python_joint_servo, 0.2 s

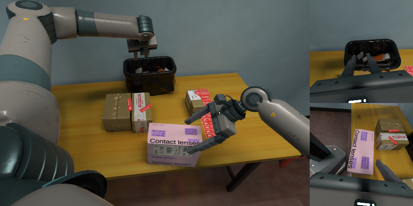R joints 66 9 -74 92 -86 75 -48, 482 174 172, -35 51 -79, 83 56 0, 120. L joints 104 63 -115 94 56 -73 -88, 695 602 252, 39 47 -79, 78 -62 2, 42. Torso joints 729. Camera 120 53 706, 55 44 -71, 62 -78 0
right.servo_j([1.143, 0.161, -1.297, 1.606, -1.509, 1.309, -0.843])
right.gripper.move(0.120)
left.servo_j([1.812, 1.108, -2.007, 1.646, 0.979, -1.271, -1.544])
left.gripper.move(0.042)
torso.move(0.729)

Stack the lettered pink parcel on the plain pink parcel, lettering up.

right.servo_j([1.193, 0.201, -1.256, 1.621, -1.446, 1.358, -0.849])
